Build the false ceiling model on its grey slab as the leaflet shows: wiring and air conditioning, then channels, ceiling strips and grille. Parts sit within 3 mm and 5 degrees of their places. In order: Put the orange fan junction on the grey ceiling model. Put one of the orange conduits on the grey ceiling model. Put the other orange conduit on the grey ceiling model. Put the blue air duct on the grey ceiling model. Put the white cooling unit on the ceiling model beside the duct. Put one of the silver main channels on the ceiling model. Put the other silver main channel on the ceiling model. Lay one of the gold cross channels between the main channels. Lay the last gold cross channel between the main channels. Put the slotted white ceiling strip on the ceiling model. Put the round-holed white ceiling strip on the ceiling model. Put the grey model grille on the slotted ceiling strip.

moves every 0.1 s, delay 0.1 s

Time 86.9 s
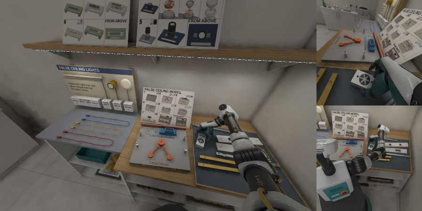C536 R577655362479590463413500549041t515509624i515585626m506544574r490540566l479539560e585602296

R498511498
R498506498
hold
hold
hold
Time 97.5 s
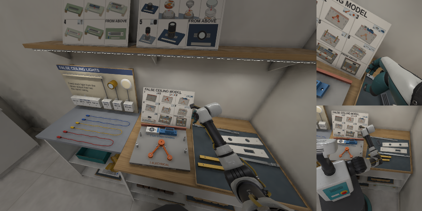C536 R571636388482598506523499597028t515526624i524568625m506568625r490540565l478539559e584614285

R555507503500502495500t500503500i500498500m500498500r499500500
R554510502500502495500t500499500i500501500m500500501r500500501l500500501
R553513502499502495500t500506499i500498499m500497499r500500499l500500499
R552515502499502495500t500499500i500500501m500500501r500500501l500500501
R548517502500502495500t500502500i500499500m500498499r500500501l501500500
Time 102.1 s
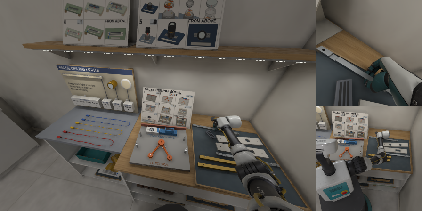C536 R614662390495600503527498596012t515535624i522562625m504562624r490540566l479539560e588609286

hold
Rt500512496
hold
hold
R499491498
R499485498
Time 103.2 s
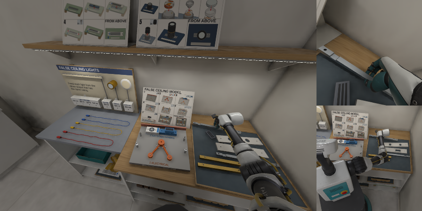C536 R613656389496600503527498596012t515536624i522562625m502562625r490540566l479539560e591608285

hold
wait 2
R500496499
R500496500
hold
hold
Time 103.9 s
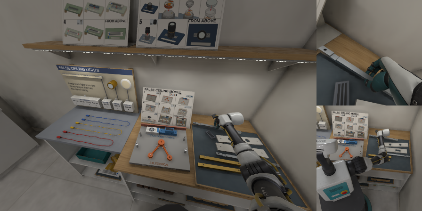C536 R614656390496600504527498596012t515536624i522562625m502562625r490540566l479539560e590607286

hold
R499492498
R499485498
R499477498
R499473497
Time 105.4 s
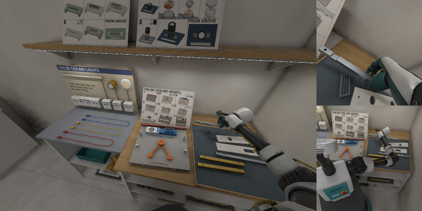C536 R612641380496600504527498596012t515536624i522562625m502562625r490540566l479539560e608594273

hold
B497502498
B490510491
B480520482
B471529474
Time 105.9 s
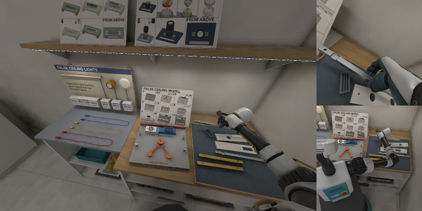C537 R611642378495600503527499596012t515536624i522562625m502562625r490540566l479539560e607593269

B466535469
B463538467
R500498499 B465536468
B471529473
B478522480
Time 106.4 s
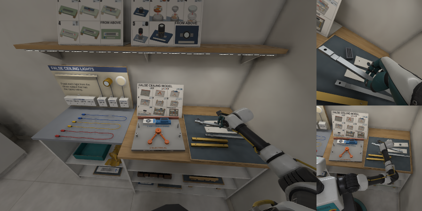C536 R612640380496600504527497596012t515536624i522562625m502562624r490540566l479539560e609594275

B489511490
hold
hold
hold
hold
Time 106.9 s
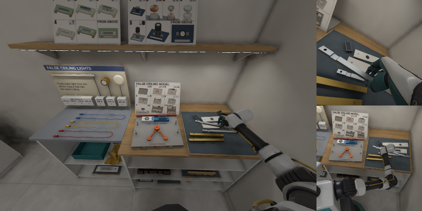C536 R612642380495600503527498596012t515536624i522562625m502562624r490540566l479539560e607595272

hold
hold
hold
hold
hold
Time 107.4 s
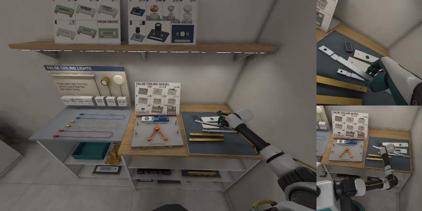C536 R612641380496600504527498596012t515536624i522562625m502562624r490540566l479539560e608594273

hold
R498497499
R492497500
R485497501500499500500
R476498503500498500500
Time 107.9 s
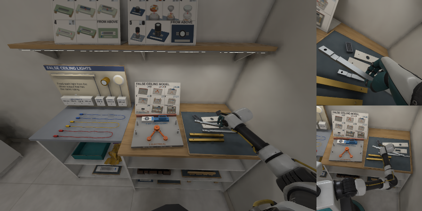C536 R609641380495600504526498596012t515536624i522562625m502562624r490540566l479539560e607596273

R469498505500497500500
R459498506499497500500
R453497507499497500500
R448497509500496500500
R445498509500495500500
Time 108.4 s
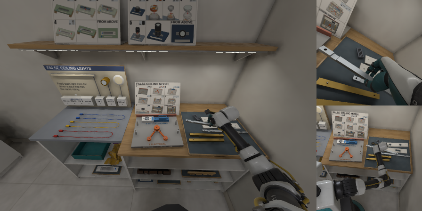C536 R589641384495600503521498598012t515536624i522562625m502562624r490540566l479539560e593610279

R444498509499495500500
R442498509499496500500
R442497510500496500500
R443497509500496500500
R444497509499496500500
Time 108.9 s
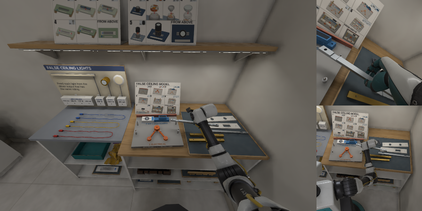C536 R562641389495600501514499599012t515536624i522562625m502562624r490540566l479539560e567621289

R443498509499495500500
R443498509500495500500
R443498509500495500500
R444497509500496500500
R443497509500496500500
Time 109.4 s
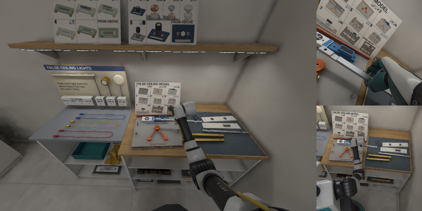C536 R534641394495600499506501600012t515536624i522562625m502562624r490540566l479539560e542621295

R443497509500496500500
R443497509499496500500
R446497509500496500500
R451498508500496501500
R459499506500497501500
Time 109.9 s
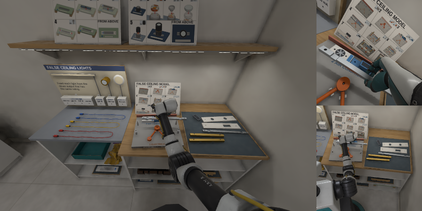C536 R510641398495600498500502600012t515536624i522562625m502562624r490540566l479539560e525616299

R467500504500497500500
R479505502
R491509500
R498507499
hold
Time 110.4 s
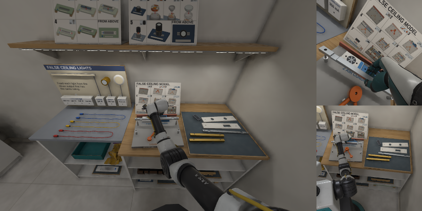C536 R498644400495600498496502600012t515536624i522562625m502562624r490540566l479539560e516611300

hold
hold
hold
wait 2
R501499498501500501500
R501500498502499501500
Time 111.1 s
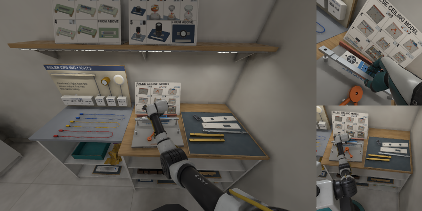C536 R498645400495600498496502600012t515536624i522562625m502562624r490540566l479539560e516611300

R501503498503499501500
R500504498
R500506498501499500500
R499506499
R499505498
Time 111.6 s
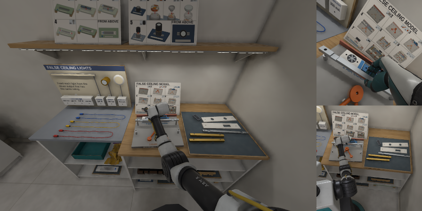C536 R499648400494600501495499600012t515536624i522562625m502562624r490540566l479539560e518614298

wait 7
R499498498
hold
hold
R500503498
R500507498
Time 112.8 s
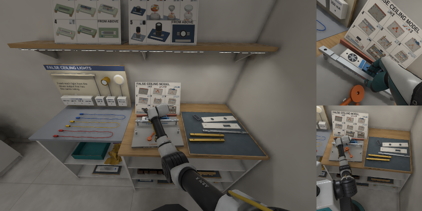C536 R499649400494600501495499600012t515536624i522562625m502562625r490540566l479539560e518614298

R500507498
hold
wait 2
Rt500506498i500497499m500497499
R499497498t500499500i500499500m500499500
Rt500498500i500502500m500502500
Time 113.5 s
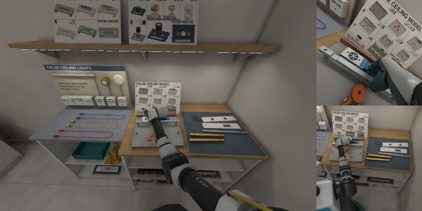C536 R499652400494600501494499600012t515536624i522563625m502563625r490540566l479539560e518615297

R500495499t500496500i500504500m500504500
R500489499t500492500i500506500m501506500
R503482499i501505500m502506500
R517482497500501500500i501501500m503501500
R535487494m503499500
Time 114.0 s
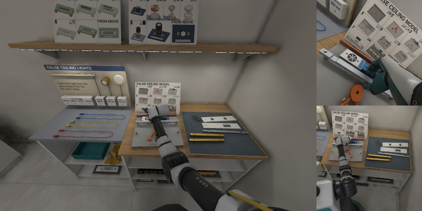C536 R501647400494600501495499600027t514527624i523569626m504570625r490540566l479539560e519615298

R549493492500501500500t501499500
R555496492500501500500
R557498492500502500500
R557498492
R557497492
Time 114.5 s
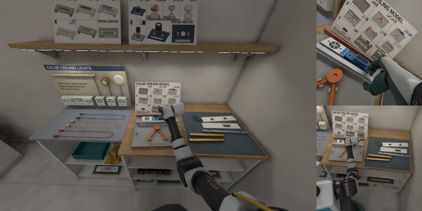C536 R528645397494600501497499600027t515526624i523568625m506568625r490540566l479539560e538621296

R557497492500501500500
R557497492500502500500
R557497491
R557497491501501499500
R557497491501502499500
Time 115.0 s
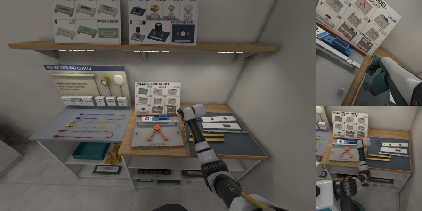C536 R556645393494600501499498600027t515526624i523568625m506568625r490540566l479539560e564620291

R557497492
R557497492500502500500
R557498492
R557498491500501500500
R558497491500501500500
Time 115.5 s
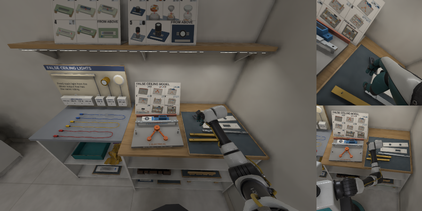C536 R585645389494600502502498600027t515526624i523568625m506568625r490540566l479539560e587612285

R558497491500502500500
R557497492501502500500
R557497492501502499500
R556497492
R555498491500501499500
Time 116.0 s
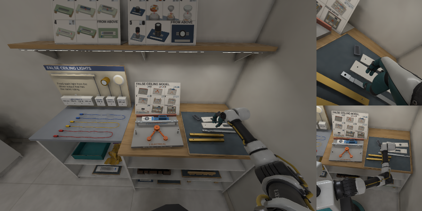C536 R611644386495600502504498600027t515526624i523568625m506568625r490540566l479539560e599601281

R549504492500502500500
R541511493
R524517496
R508517498
R499511498
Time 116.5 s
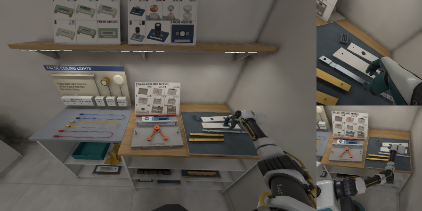C536 R631650384494600502506498600027t515526624i523568625m506568625r490540566l479539560e601595284

R498503498
hold
hold
hold
R499503499
R499510499
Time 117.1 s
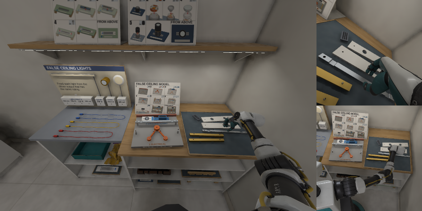C536 R631652384495600502506498600027t515526624i523568625m506568625r490540566l479539560e599597286

R499515499
R498517498
R498515498
R499512498
R499505499
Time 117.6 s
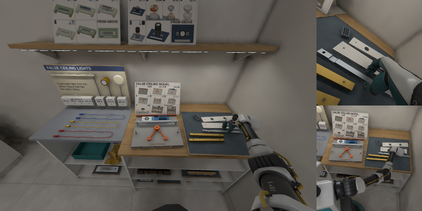C536 R631661384495600502506498600027t515526624i523568625m506568625r490540566l479539560e594599289

hold
hold
hold
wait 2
R497497497
hold
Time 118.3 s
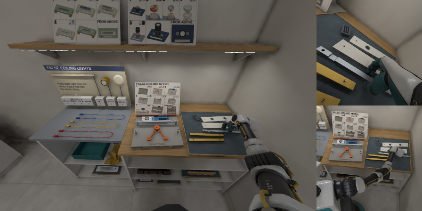C536 R631662384495600502506498600027t515526624i523568625m506568625r490540566l479539560e594599289

hold
hold
Rt500506500i498497500m498497500
Ri499495499m499494498
Rt500507500i499494499m499494498
Rt501507500i500494499m499494498
